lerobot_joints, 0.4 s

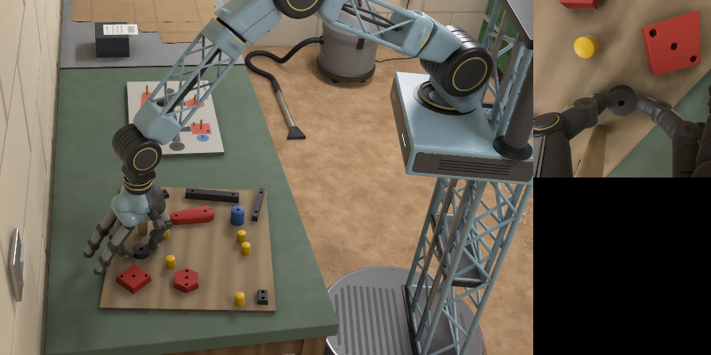R joints -20 60 11 78 -14 44 1, 772 352 893, 0 0 -100, 82 57 0, 37, tips 0 -32 176, 30 113 167, 0 29 178, -30 113 166. Torso joints 619. Base. Camera 540 1535 2031, -3 -79 -61, -100 -3 9
{"j1.pos": -19.6, "j2.pos": 59.6, "j3.pos": 11.0, "j4.pos": 78.2, "j5.pos": -13.6, "j6.pos": 43.7, "j7.pos": 0.6, "grip.pos": 24, "thumb_x.pos": 0.0, "thumb_y.pos": -31.7, "thumb_z.pos": 175.7, "index_x.pos": 30.3, "index_y.pos": 112.8, "index_z.pos": 166.6, "middle_x.pos": 0.0, "middle_y.pos": 28.7, "middle_z.pos": 178.0, "ring_x.pos": -30.3, "ring_y.pos": 112.8, "ring_z.pos": 166.4, "t1.pos": 619.2, "forward.pos": 0.0, "left.pos": 0.0, "turn_left.pos": 0.0}

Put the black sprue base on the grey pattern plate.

{"j1.pos": -19.5, "j2.pos": 58.7, "j3.pos": 11.1, "j4.pos": 78.5, "j5.pos": -13.5, "j6.pos": 44.4, "j7.pos": 0.6, "grip.pos": 15, "thumb_x.pos": 0.0, "thumb_y.pos": -27.1, "thumb_z.pos": 174.8, "index_x.pos": 30.3, "index_y.pos": 105.6, "index_z.pos": 170.7, "middle_x.pos": 0.0, "middle_y.pos": 22.6, "middle_z.pos": 176.5, "ring_x.pos": -30.3, "ring_y.pos": 104.3, "ring_z.pos": 171.4, "t1.pos": 619.3, "forward.pos": 0.2, "left.pos": 0.0, "turn_left.pos": 0.0}
